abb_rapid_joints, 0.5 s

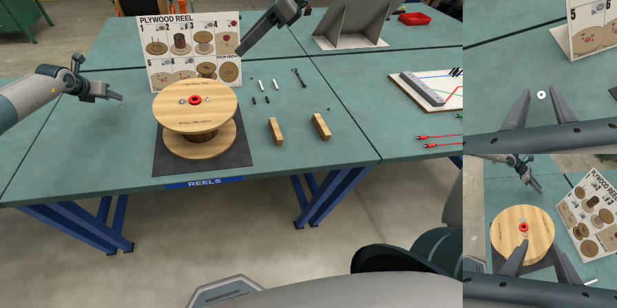R joints 117 52 -109 97 -60 51 -22, 693 -206 1175, 33 57 -75, 86 -51 0, 52. L joints 78 30 -86 54 -102 40 6, 933 263 920, 63 -23 -74, -34 -94 0, 44. Torso joints 729. Base. Camera 129 -20 1447, 59 -16 -79, -26 -97 0
T_ROB_R: MoveAbsJ [116.7,51.9,-109.4,97.5,-59.7,50.9,-21.8], vmax, fine, tool0;
T_ROB_R: g_MoveTo 51.8;
T_ROB_L: MoveAbsJ [77.7,30.4,-85.6,54.4,-101.9,40.2,6.2], vmax, fine, tool0;
T_ROB_L: g_MoveTo 43.7;
Set_torso [729.0];
Set_base [0.0,0.0,0.0];

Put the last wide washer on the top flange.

T_ROB_R: MoveAbsJ [116.7,51.9,-109.4,97.5,-59.8,50.8,-21.8], vmax, fine, tool0;
T_ROB_L: MoveAbsJ [74.7,24.8,-84.1,43.7,-98.8,37.4,-0.9], vmax, fine, tool0;
T_ROB_L: g_MoveTo 35.7;
Set_base [-0.1,0.0,0.0];
